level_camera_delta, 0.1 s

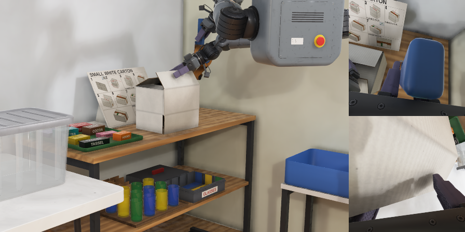R 5 280 2585, -85 51 -15, 18 1 -98, 94. L 132 120 2764, -50 76 42, 62 -3 79, 26. Base. Camera 551, 0 19 98, 100 -1 0

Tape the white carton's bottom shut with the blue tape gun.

R503519502500525497501 L499531497497501500474 B500500500
